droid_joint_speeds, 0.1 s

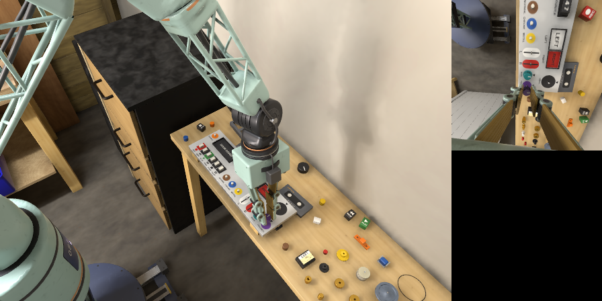R joints 18 37 117 -32 26 103, 665 -293 93, -2 -24 -97, 100 -5 -1, 20. Torso joints 164. Base. Camera 331 -625 947, 33 54 -78, 84 -55 -2

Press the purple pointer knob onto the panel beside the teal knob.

[0.00, 0.01, -0.01, 0.01, 0.00, -0.01, 0.93, 0.000, 0.000, 0.000, 0.00]
